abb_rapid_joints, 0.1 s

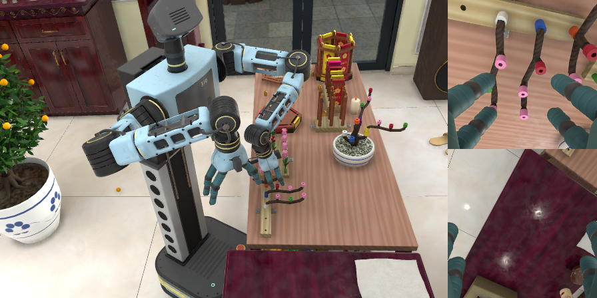R joints 130 56 -107 95 113 -105 -23, 455 -288 465, 0 0 -100, 47 88 0, 112, tips 19 -66 131, 19 66 131, -19 66 131, -19 -66 131. L joints 90 21 -114 116 69 -81 50, 375 71 147, 19 19 -96, -65 76 2, 49, tips 18 33 131, 19 -32 131, -19 -33 131, -19 33 131. Torso joints 762. Base. Camera 907 -858 1197, -49 59 -64, 82 57 -9
T_ROB_R: MoveAbsJ [130.2,56.3,-106.8,95.2,113.4,-105.0,-22.9], vmax, fine, tool0;
T_ROB_R: g_MoveTo 111.7;
T_ROB_R: Set_thumb [18.6,-65.9,131.1];
T_ROB_R: Set_index [18.6,65.7,131.2];
T_ROB_R: Set_middle [-18.6,65.7,131.2];
T_ROB_R: Set_ring [-18.6,-65.7,131.2];
T_ROB_L: MoveAbsJ [89.9,21.3,-114.4,115.9,68.8,-80.7,50.1], vmax, fine, tool0;
T_ROB_L: g_MoveTo 49.5;
T_ROB_L: Set_thumb [18.2,33.2,131.0];
T_ROB_L: Set_index [18.6,-32.4,131.1];
T_ROB_L: Set_middle [-18.6,-33.1,131.2];
T_ROB_L: Set_ring [-18.6,32.9,130.7];
Set_torso [762.3];
Set_base [0.0,0.0,0.0];

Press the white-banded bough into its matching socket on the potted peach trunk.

T_ROB_R: MoveAbsJ [130.3,56.2,-106.8,95.1,113.5,-105.1,-22.9], vmax, fine, tool0;
T_ROB_L: MoveAbsJ [86.4,12.2,-115.6,110.4,66.4,-79.1,51.2], vmax, fine, tool0;
T_ROB_L: g_MoveTo 50.3;
T_ROB_L: Set_thumb [18.2,33.1,131.8];
T_ROB_L: Set_index [18.6,-32.8,131.2];
T_ROB_L: Set_middle [-18.6,-33.3,131.3];
T_ROB_L: Set_ring [-18.6,32.7,130.5];
Set_torso [761.3];
